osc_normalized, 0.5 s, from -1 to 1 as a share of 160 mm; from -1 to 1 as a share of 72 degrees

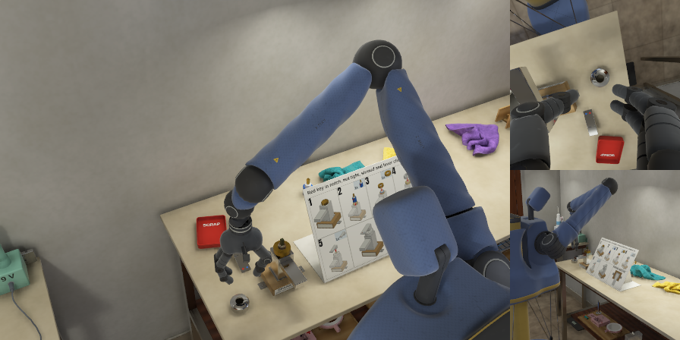R 526 130 140, 0 0 -100, 45 89 0, 56, tips 0 -40 176, 15 39 178, -15 39 178. Camera -303 623 1316, 64 -42 -64, -56 -83 -2

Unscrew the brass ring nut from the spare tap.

[0.044, -0.662, 0.387, 0.000, 0.002, -0.066, 0.26, 0.000, 0.000, 0.000, 0.000, 0.000, 0.000, 0.000, 0.000, 0.000]
